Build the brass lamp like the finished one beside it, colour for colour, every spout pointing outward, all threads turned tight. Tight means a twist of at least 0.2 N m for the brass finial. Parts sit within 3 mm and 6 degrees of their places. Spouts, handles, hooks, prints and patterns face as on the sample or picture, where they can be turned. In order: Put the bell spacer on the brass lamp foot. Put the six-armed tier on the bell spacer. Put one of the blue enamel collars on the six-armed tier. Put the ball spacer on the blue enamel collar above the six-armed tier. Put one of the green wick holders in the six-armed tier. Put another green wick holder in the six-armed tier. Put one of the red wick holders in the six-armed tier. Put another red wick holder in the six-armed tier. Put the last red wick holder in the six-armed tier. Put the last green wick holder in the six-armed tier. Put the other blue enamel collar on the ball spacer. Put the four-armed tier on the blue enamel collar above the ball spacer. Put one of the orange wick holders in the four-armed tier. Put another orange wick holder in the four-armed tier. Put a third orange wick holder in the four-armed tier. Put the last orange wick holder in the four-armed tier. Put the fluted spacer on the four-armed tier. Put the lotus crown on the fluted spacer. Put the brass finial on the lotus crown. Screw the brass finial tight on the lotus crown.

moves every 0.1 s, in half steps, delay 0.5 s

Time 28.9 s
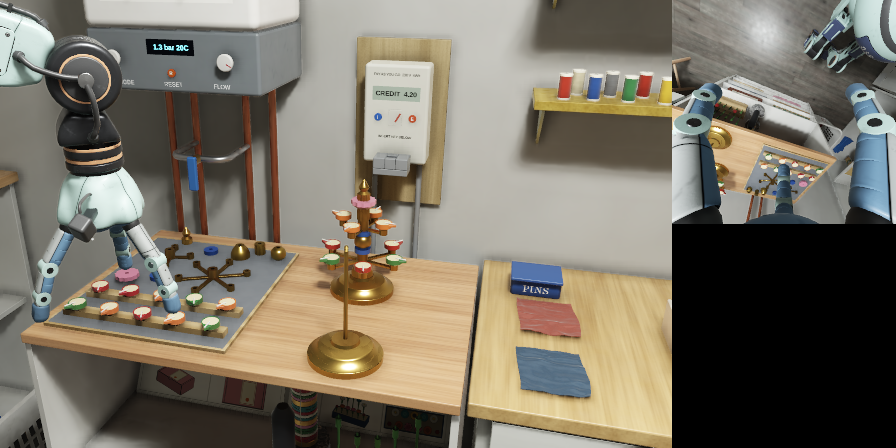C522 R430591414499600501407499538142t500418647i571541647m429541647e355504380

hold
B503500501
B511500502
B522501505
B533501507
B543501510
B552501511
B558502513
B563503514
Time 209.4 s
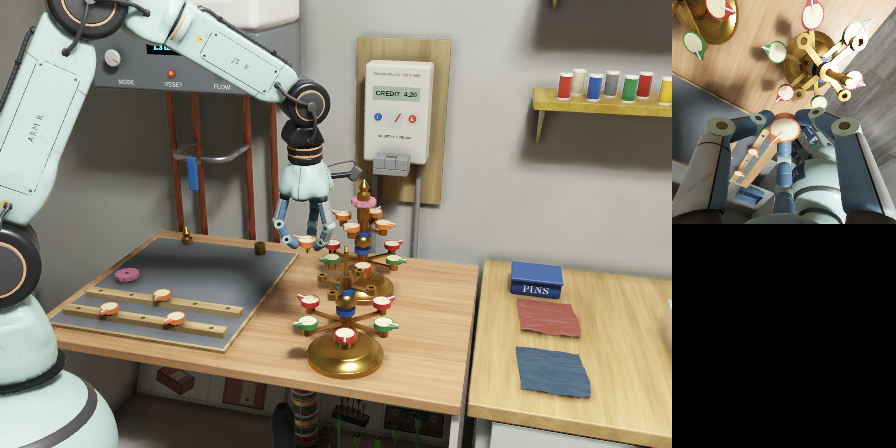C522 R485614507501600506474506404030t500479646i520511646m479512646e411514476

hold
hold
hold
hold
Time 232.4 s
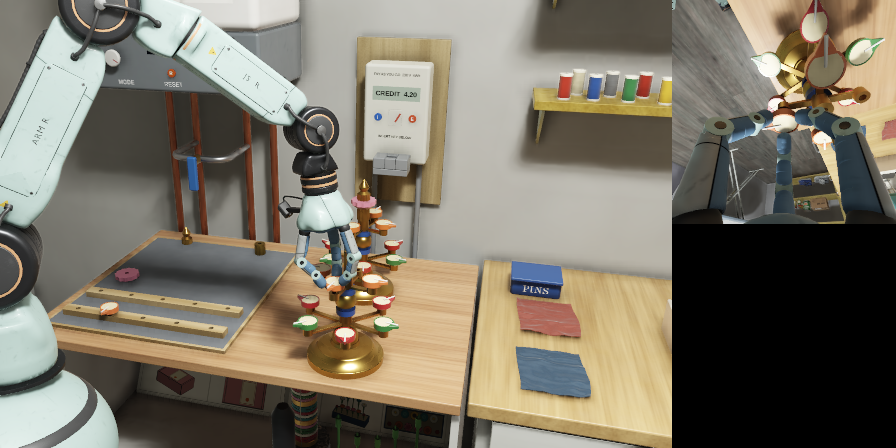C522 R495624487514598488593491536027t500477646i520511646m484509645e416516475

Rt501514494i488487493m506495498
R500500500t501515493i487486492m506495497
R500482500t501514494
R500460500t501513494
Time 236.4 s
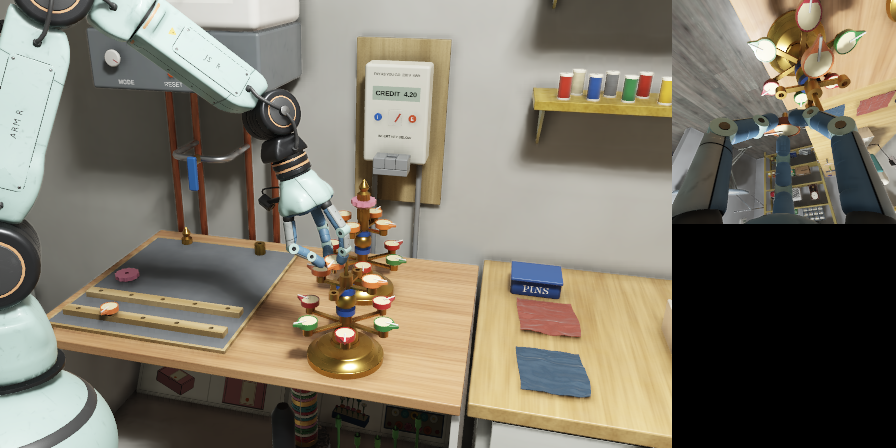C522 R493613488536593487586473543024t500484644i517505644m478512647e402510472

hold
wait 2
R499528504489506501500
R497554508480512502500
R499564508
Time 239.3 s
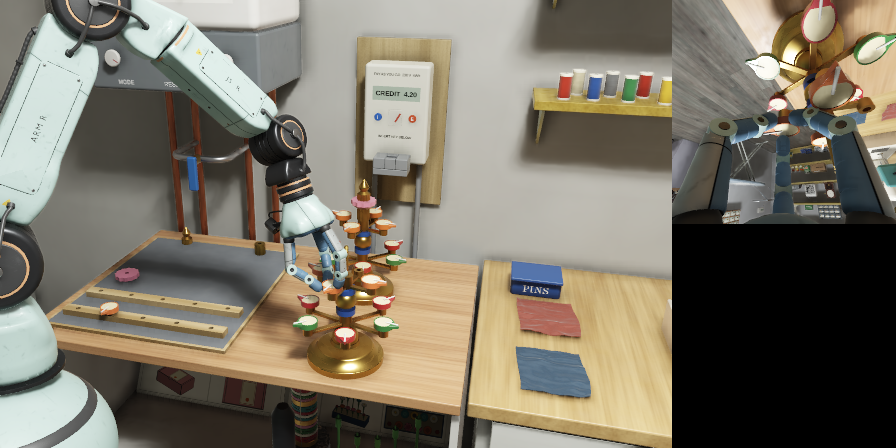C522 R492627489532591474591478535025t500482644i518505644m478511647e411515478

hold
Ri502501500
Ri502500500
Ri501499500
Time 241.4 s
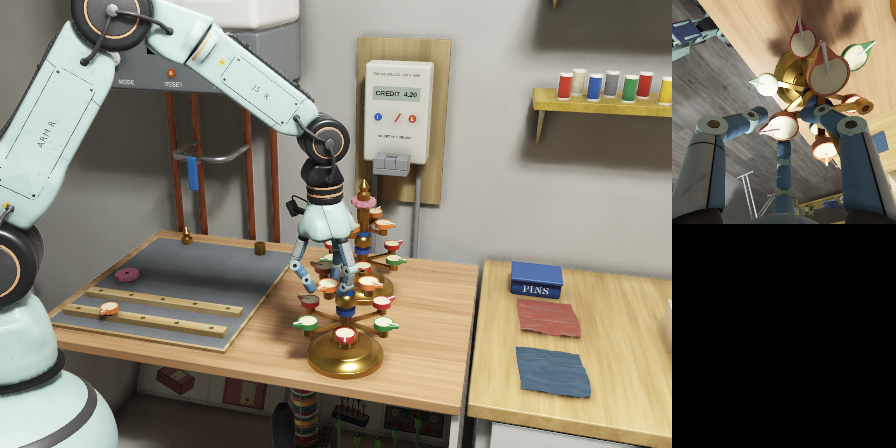C522 R493627489503600497598497520043t500471647i525515647m474515647e420518474

Rt500510495i487492493m512493494
Rt500514494i482490491m517491492
hold
Ri484490492
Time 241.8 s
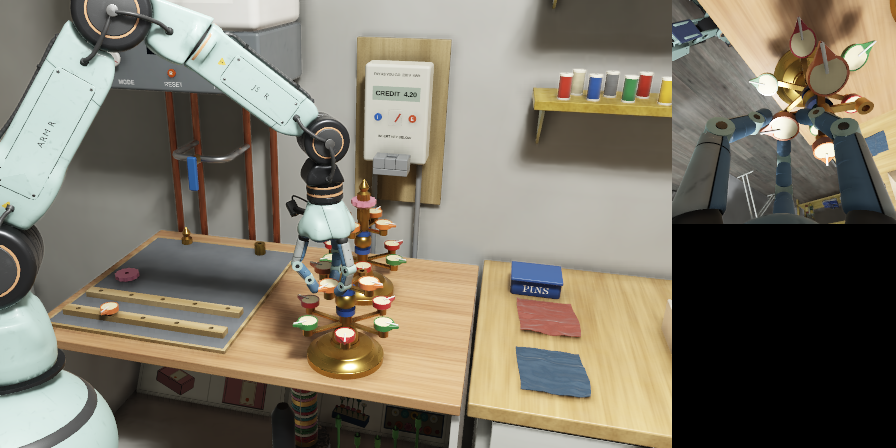C522 R493627489503600497598497520032t500476647i520512648m478512647e420518474

Rt500509497i489493495m511494496
hold
hold
Rm511494495
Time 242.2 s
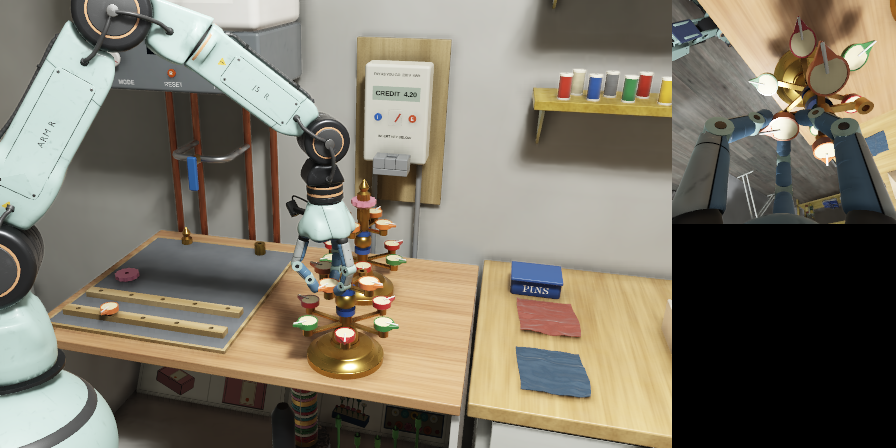C522 R493627489503600497598497520030t500477646i519512646m480511646e420518474

R500500500500502500500
hold
hold
R501500498500494500500
R503500497500488500500
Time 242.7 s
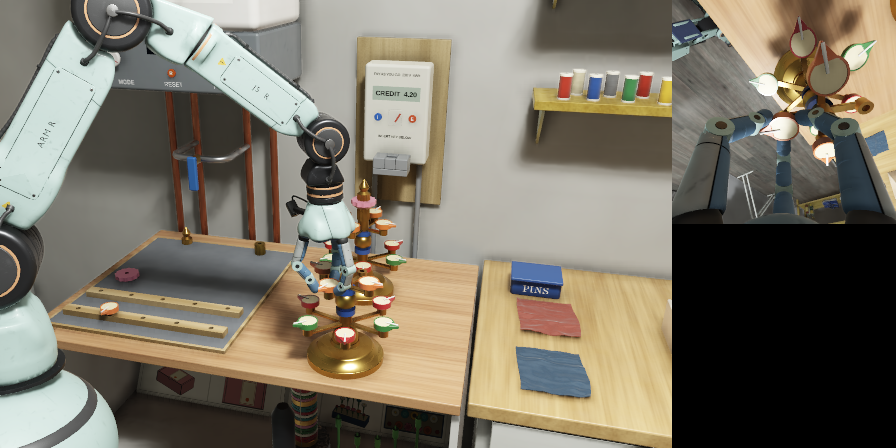C522 R493627489503600497598497520030t500477647i519512646m480511647e420518474

R506500496500486500500
R506500496500486500500
R505498497500486500500
R505498497500486500500
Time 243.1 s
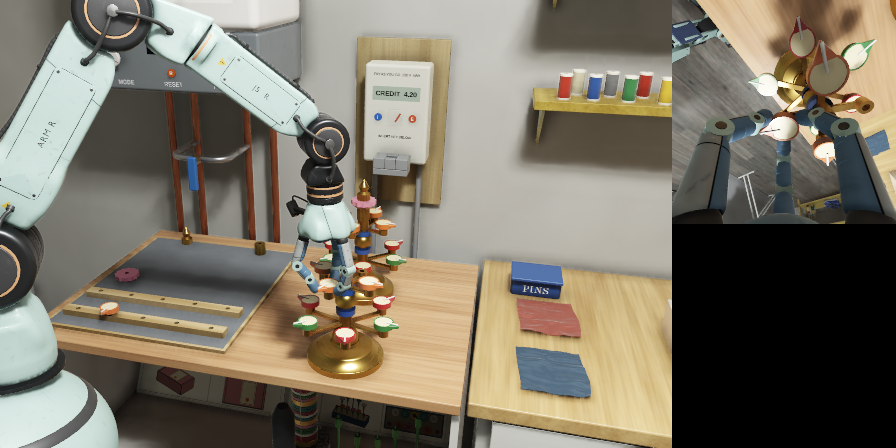C522 R493627489503600497598497520030t500477647i520512646m480511646e420518474

R503500499
hold
hold
hold
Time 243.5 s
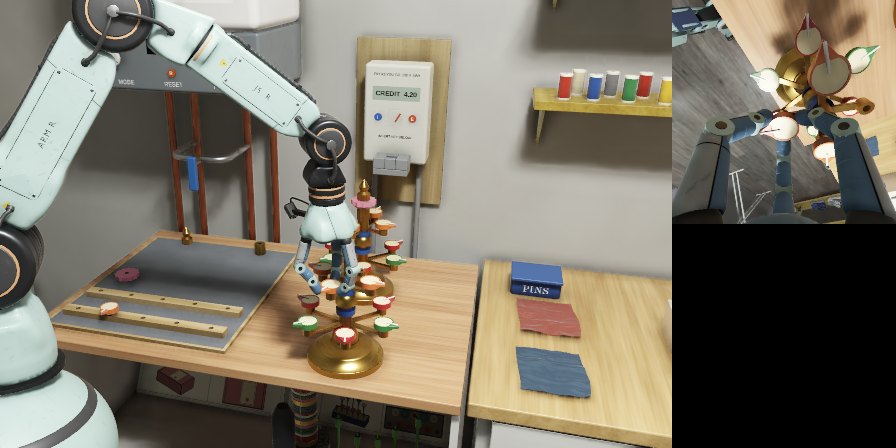C522 R494627488504600497596497530030t500477647i520512646m480511646e421518474

Rt500505498i495496498m506497498
Rt500499500i499500500m501500500
Rt500498500i502501500m498501500
Rt500496500i503502500m496502500
Rt500495500i505503500m495503500
hold
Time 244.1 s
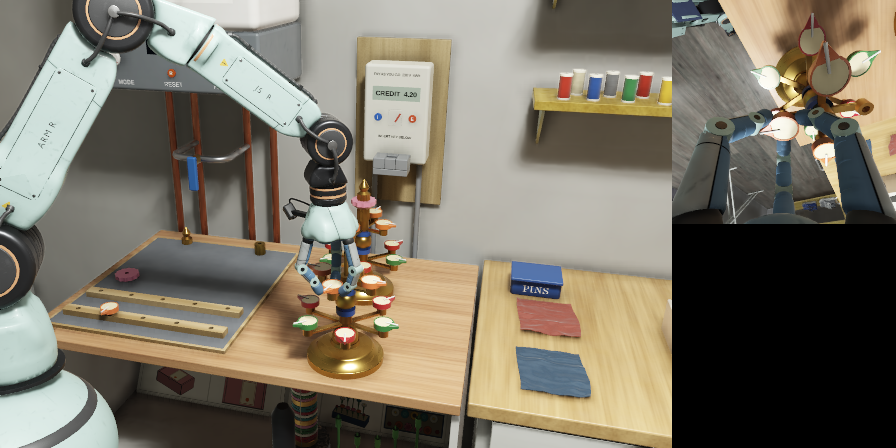C522 R494627488504600498594497534030t500477647i520512646m480511646e421518474

hold
hold
hold
hold
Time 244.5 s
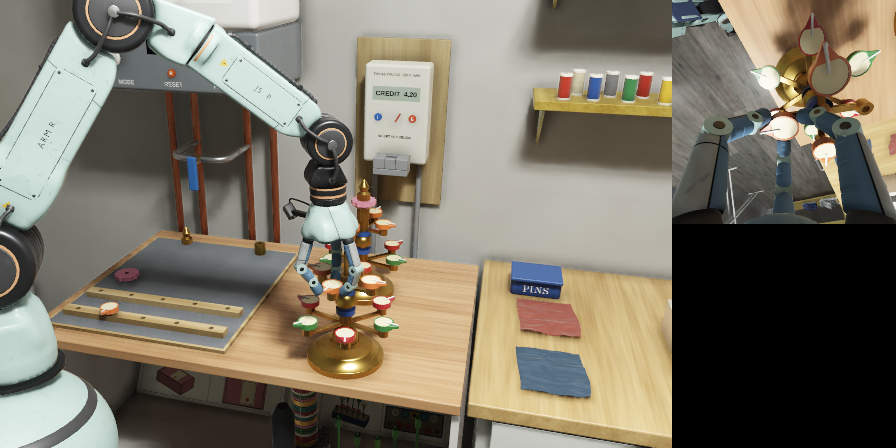C522 R494627488504600498594497534035t500474647i522513647m478513647e421518474

R500472500
R500442500
R493416502
R481406506
R442442523500504500500
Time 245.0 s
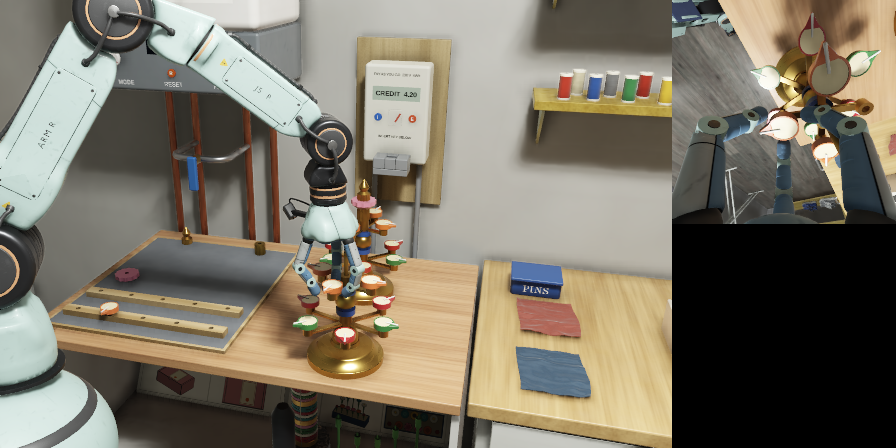C522 R494627488504600498594497534044t500470647i526515647m474515647e421518474

R403490537501508503500
R384526543501510503500
R384542543501512503500
R387548542503512505500
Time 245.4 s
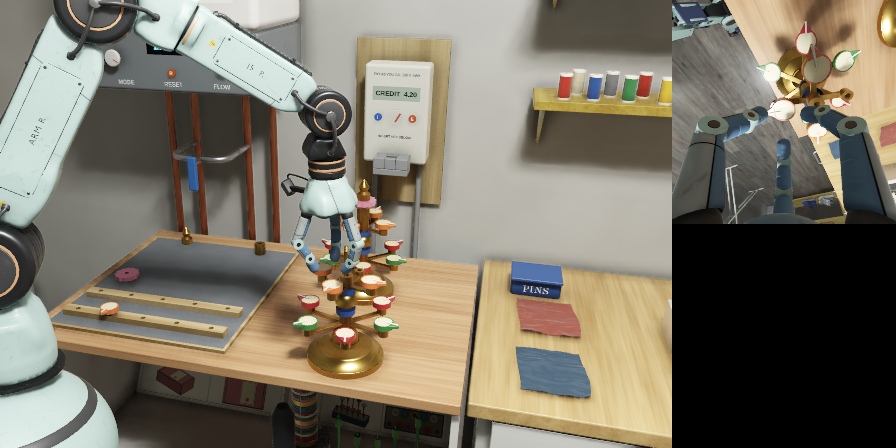C522 R493614489504600498594497534044t500470647i526515647m474515647e416515472

R389548543503514505500
R387550542503516505500
R389548543503516505500
R387550542503516505500
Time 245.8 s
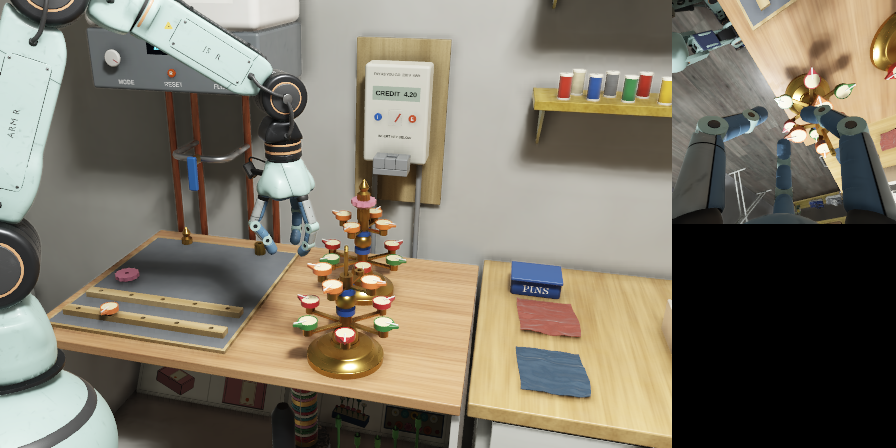C522 R473613496504600498596497529044t500470647i526515647m474515647e401509471

R389548541503516505500
R389548543503516505500
R389548543503516505500
R386550544503516505500
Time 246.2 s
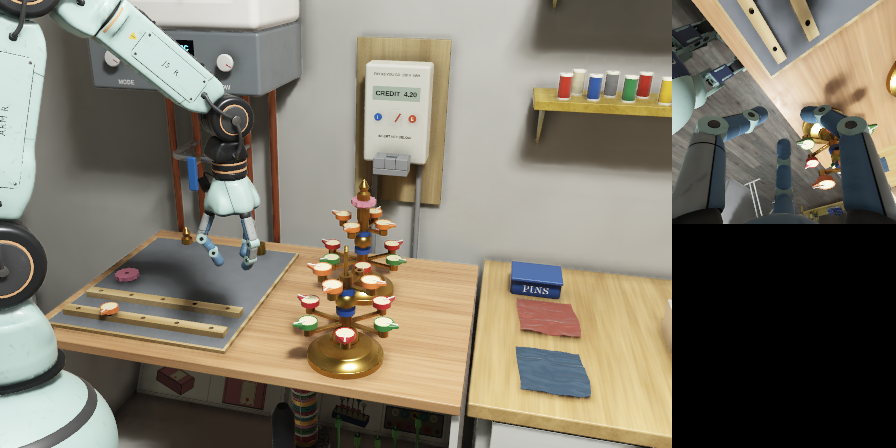C522 R448624505501600499598500518044t500470647i526515647m474515647e392507470

R386550544503514505500
R391548544503512505500
R396546541503510505500
R405542538503508505500
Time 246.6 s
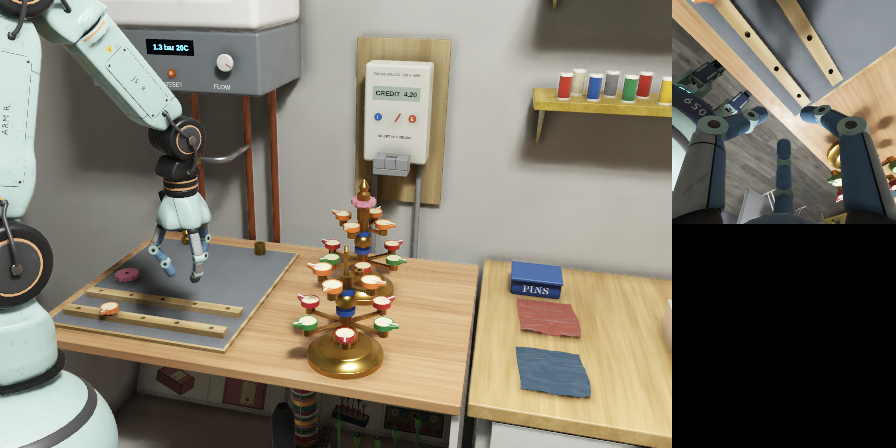C522 R424634514498600499600502506044t500470647i526515647m474515647e387506471

R420534532503506505500
R439526526501504503500
R454520518501504503500
R475512511
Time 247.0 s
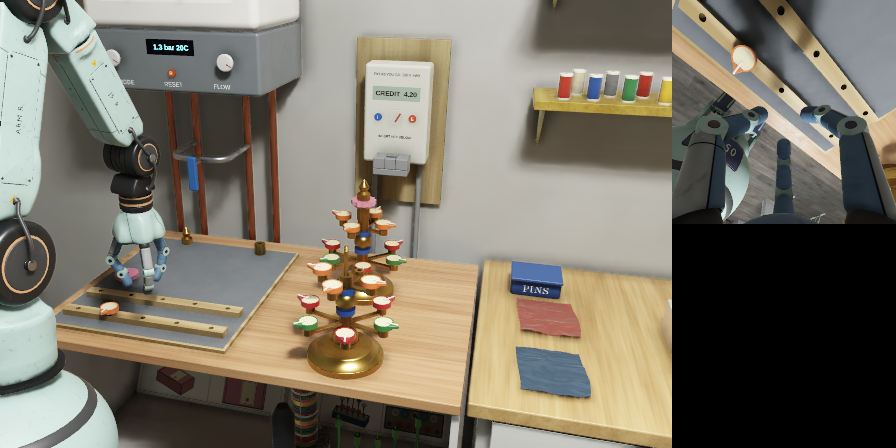C522 R401644523496600500600504496044t500470647i526515647m474515647e387508478

R492504504
hold
hold
hold
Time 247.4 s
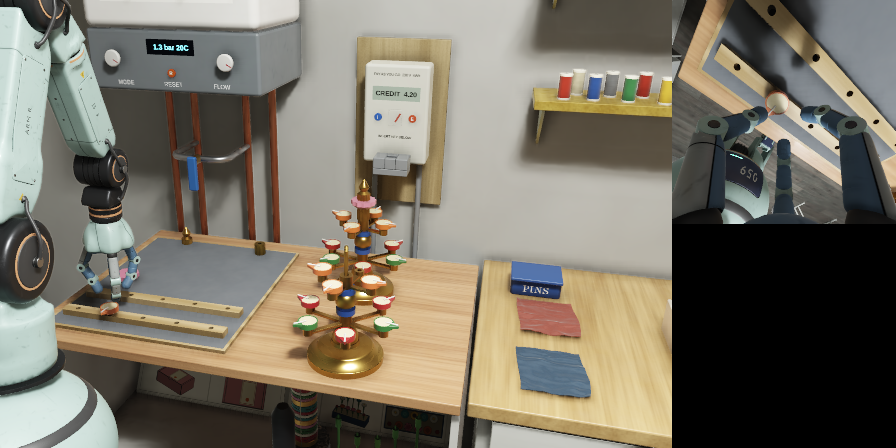C522 R385651529495600500600505492044t500470647i526515647m474515647e384512487

hold
hold
R500516500
R497532501
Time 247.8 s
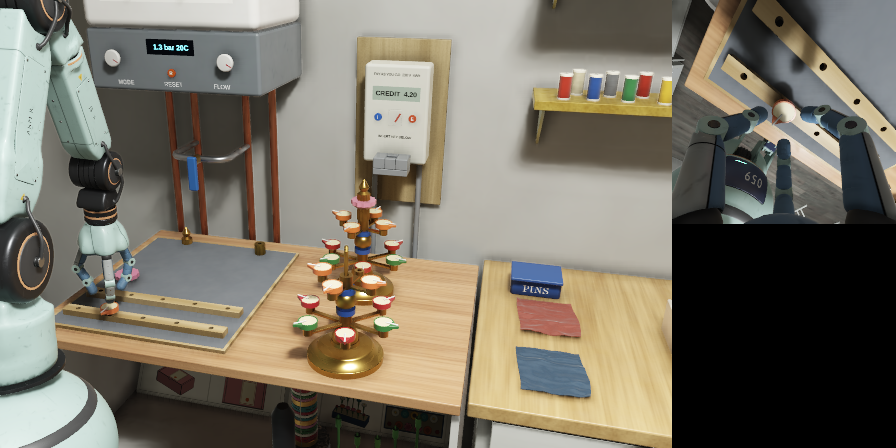C522 R383652529494600501599506491044t500470647i526515647m474515647e383513489

R497536501
R497532501
R498526499500502500500
R500520500
R500510500
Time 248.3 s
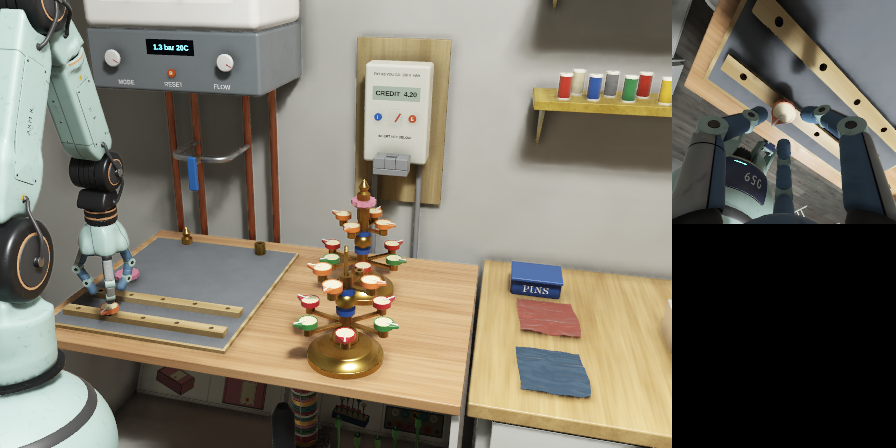C522 R383653529494600501599506491044t500470647i526515647m474515647e383513490

hold
hold
R500500500
Rt500506500i495497500m505497500
